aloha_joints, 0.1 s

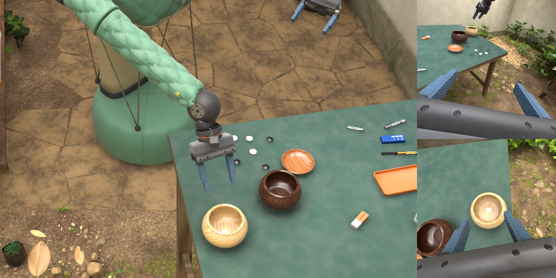R joints -43 135 20 79 103 -41 -134, 955 -649 170, 52 -24 -82, -42 -91 1, 66. L joints 47 34 -27 113 -82 68 -30, 739 66 189, 11 -94 -34, -99 -11 -4, 110. Torso joints 471. Camera 1616 -1513 1499, -43 53 -73, 75 66 4
[0.816, 0.600, -0.479, 1.973, -1.426, 1.186, -0.529, 1.00, -0.746, 2.355, 0.345, 1.373, 1.801, -0.721, -2.334, 0.60, 0.471]

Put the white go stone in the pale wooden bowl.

done
